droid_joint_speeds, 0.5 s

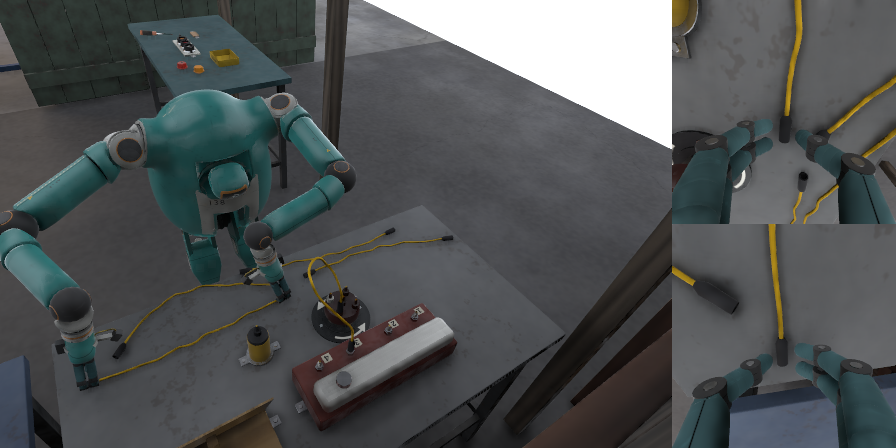R joints 41 75 -30 93 -112 89 -154, 461 -484 46, 7 -17 -98, 99 -6 8, 24, tips 0 -21 146, 12 20 146, -12 20 146. L joints 89 27 -77 89 -104 93 -95, 448 15 46, 6 17 -98, -100 -6 -7, 24, tips 0 21 146, 12 -20 147, -12 -20 147. Torso joints 474. Base. Camera 1148 -280 1006, -61 42 -67, 51 86 6

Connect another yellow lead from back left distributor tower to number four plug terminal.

[-0.02, -0.05, -0.05, -0.02, -0.07, -0.04, 0.04, 0.81, 0.000, 0.000, 0.000, 0.000, 0.000, 0.000, 0.000, 0.000, 0.000, -0.05, -0.01, -0.05, -0.02, -0.05, -0.06, -0.03, 0.81, 0.000, 0.000, 0.000, 0.000, 0.000, 0.000, 0.000, 0.000, 0.000, 0.000, 0.000, 0.000, 0.000]
